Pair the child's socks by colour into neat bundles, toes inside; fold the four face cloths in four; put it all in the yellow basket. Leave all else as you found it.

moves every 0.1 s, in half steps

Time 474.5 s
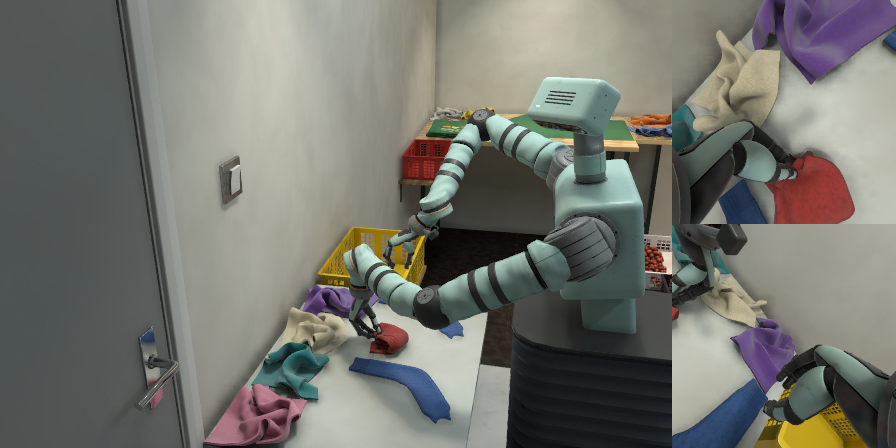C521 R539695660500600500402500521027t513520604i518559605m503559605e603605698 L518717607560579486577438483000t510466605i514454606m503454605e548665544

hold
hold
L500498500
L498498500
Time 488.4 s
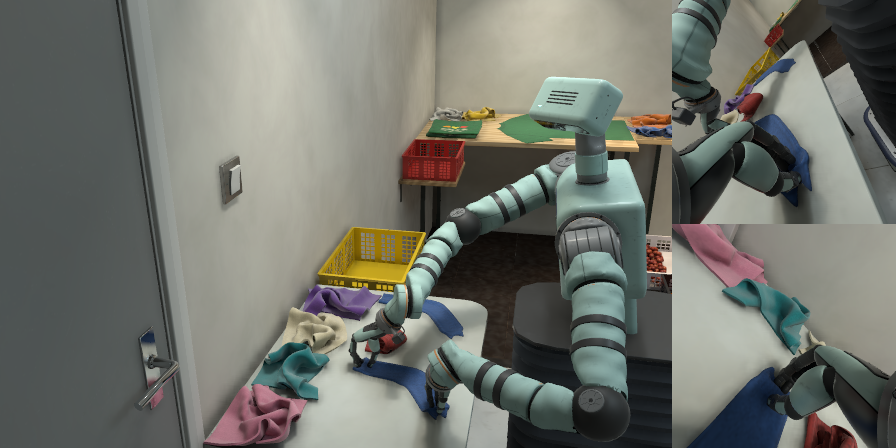C521 R511722581497600501406497533010t513528604i518551605m503550605e577655630 L548722537500600503519503402008t512474604i518453606m504453605e600669462

R508500499t500503500i500496500m500496500 L501500506t500496500i500506499m500505500
R508500499i500496500m500496500 L501500506t500496500i500506499m500505500
R508500499t500502500i500496500m500496500 L501500506t500496500m500505500
Rt500503500i500495500m500496500 L502500504t500495500i500504499m500505500
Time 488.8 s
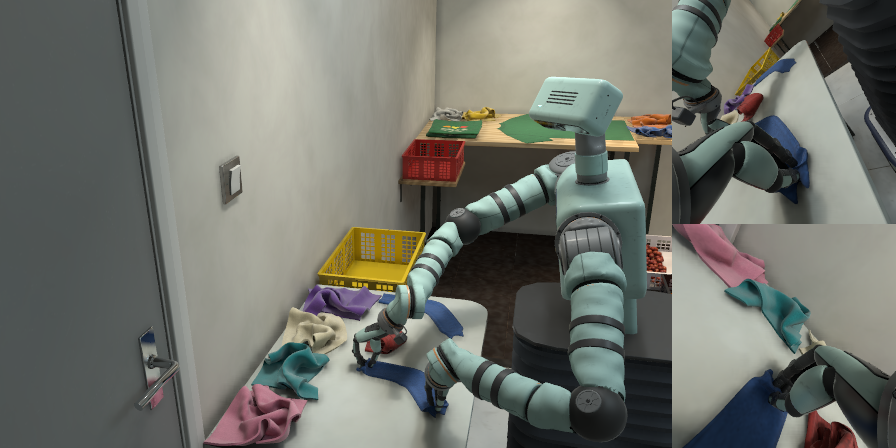C521 R512722580497600501406497533003t513531604i518547605m503545605e577655630 L547722538500600503519502402000t512471605i518458605m504459605e600670462

Ri500495500m500496500 Lt501495500i500504499m500504500
Rt500503500i500494499m500496500 Lt501498500
R502500502t500504500i500494498m500495500 Lt501494498i500502499m500502499
Rt500505500i500494498m500495500 Lt502485495i499507497m500505497
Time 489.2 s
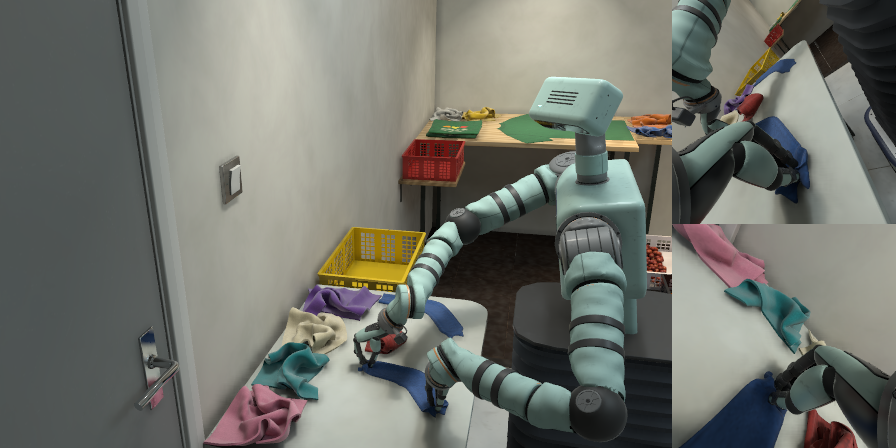C521 R512722580497600501406497533000t512531605i518543605m503541606e577655630 L548722538500600502519502402000t512470605i518459605m503460605e599670462

Rt500502500i500498500m500499500 Lt503478491i498511495m501507496
Rt501511496i499493498m501497498 Lt503476490i498513494
Rt502519493i498488495m501494497 Lm501508496
Rt503523490i498485493m501492496
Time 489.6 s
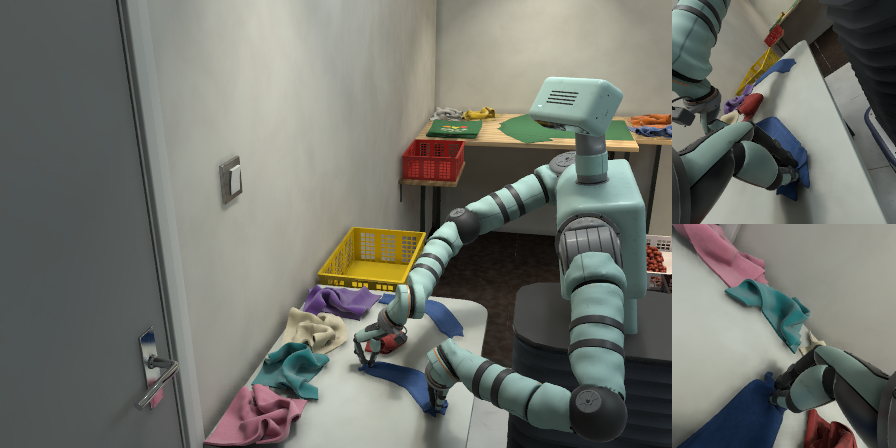C521 R512722580497600501406497533000t512531605i517542605m504541606e577655630 L548722538500600503519502402000t512469605i518460605m506460605e599670462

hold
hold
hold
R502492502 L502492502
R502482502 L502482502
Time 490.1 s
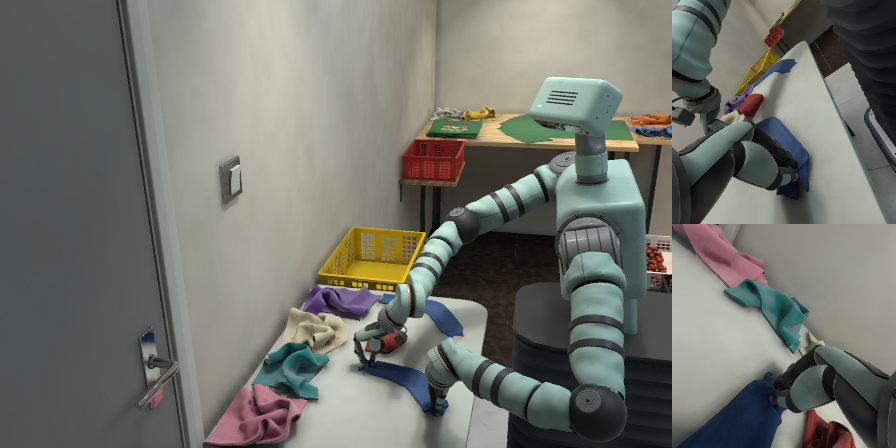C521 R512721580498600501406497533000t512532605i518542605m505541606e577655631 L548721539500600503519502402000t512469605i517460605m506460605e599670462

R502470502 L500470504
R504462504 L502462504
R505458506 L504458504
R504454504 L502456504e487482493
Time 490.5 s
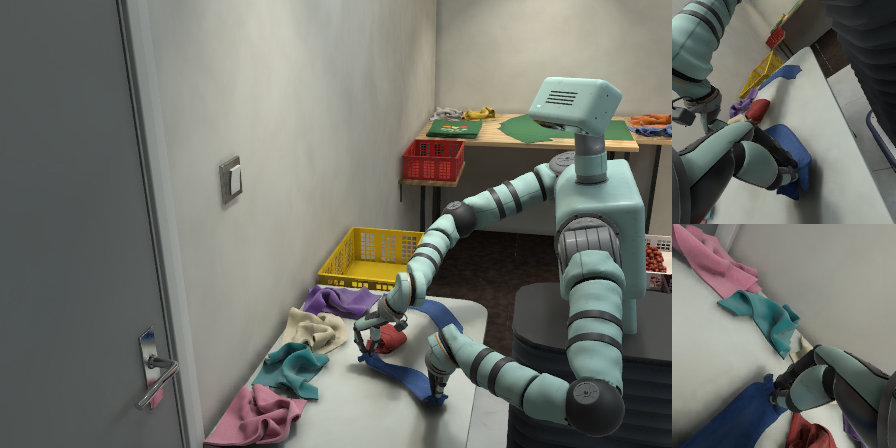C521 R512713581497600501406497533000t512532605i518542605m505541606e575652634 L548713539500600502519502402000t512469605i517460605m506460605e597665460

R504456504 L500458504e487484495
R504462504 L500460504
R502468504 L502468504
R502476504e494482501 L504476504500502500500
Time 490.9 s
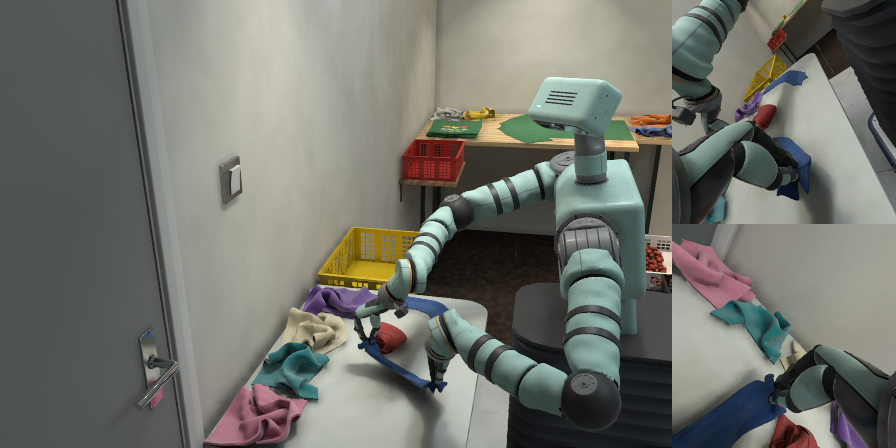C521 R512706581497600501406497533000t512532605i518542605m505541606e574648637 L548706540500600502519502402000t512469605i517460605m506460605e595661459

R502486502 L502486502
R502494502
hold
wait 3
L502496504
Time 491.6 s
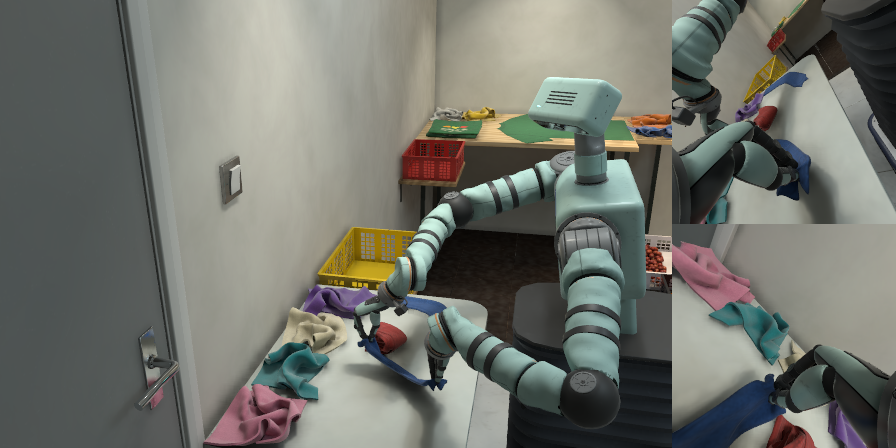C521 R512705582497600501406497533000t512532605i518542605m505541606e573646637 L547705540500600502518502402000t512469605i517460605m506460605e594660458

hold
hold
hold
R505484510 L505486510
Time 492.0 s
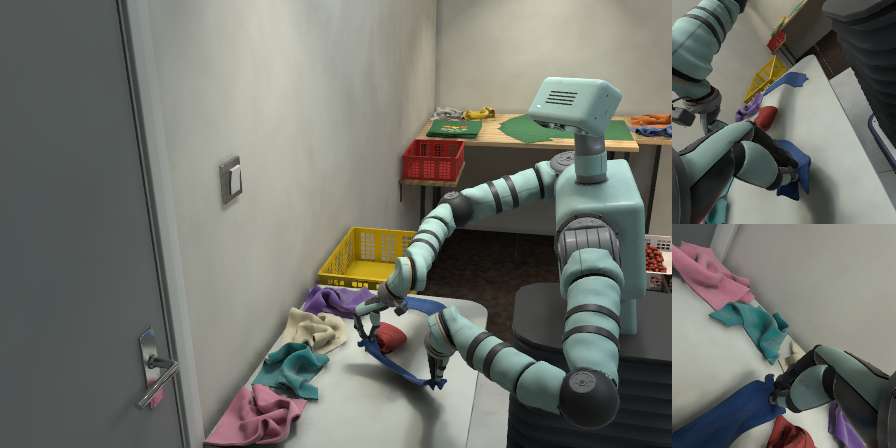C521 R512704582498600501406497533000t512531605i518542605m505541606e573646637 L548704540500600503518502402000t512469605i517460605m506460605e594660458

R508470519 L508472521
R509460529 L509460531
R512454537 L510452537
R513450545 L513450543
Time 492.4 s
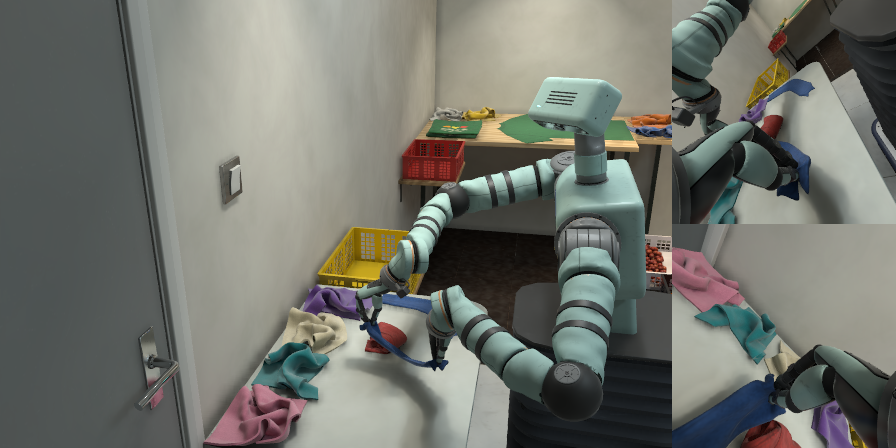C521 R514696589497600501406497533000t512531605i518542605m505541606e573642645 L549696547500600502518502402000t512469605i517460605m506460605e588657459

R515452551 L515452549e454500521
R518464552 L516464553
R518476554 L518478554
R518488556 L518488556
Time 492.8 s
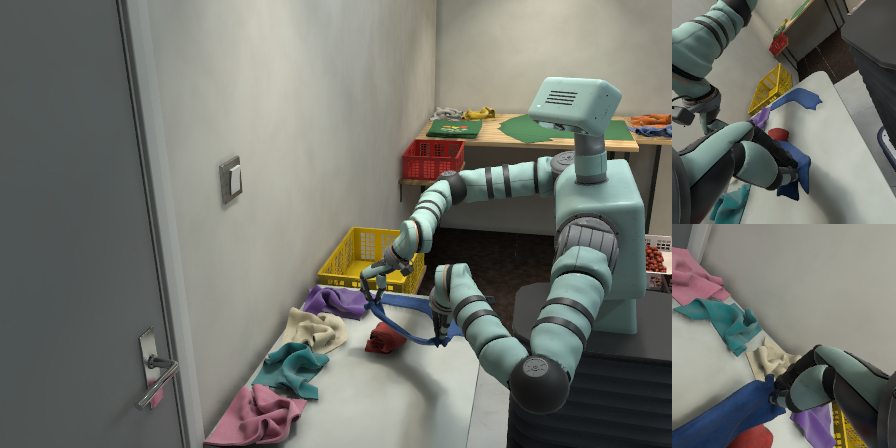C521 R517689600497600501406497533000t512531605i518542605m505541606e574638658 L552689559500600502518502402000t512469605i517460605m506460605e577658465

R520496560 L518494560
R521498564 L521496562
R521496564 L521496564e458538561
R523498566 L521496564e461538566
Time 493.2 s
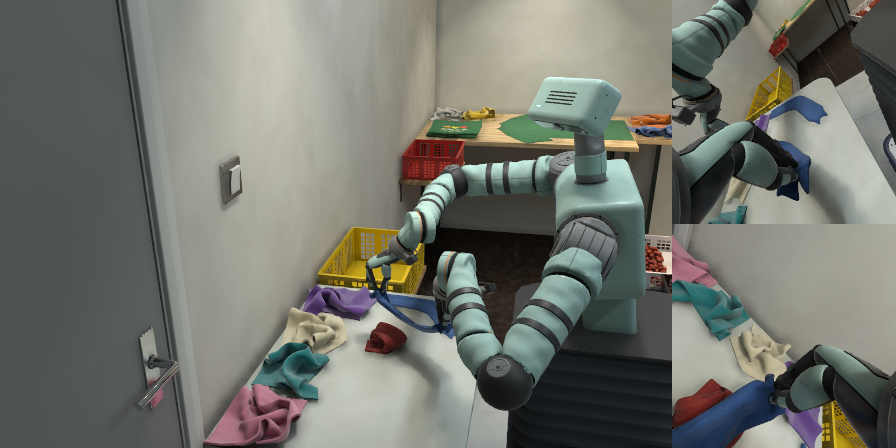C521 R522689614497600501406497533000t512531605i518542605m505541606e579638671 L556689573500600502519502402000t512469605i517460605m506460605e567665477

R523498568 L523496564e461532568
R523498570 L523496566e461528572
R523498570 L523498568e466524576
R523498568 L521498568e472520577
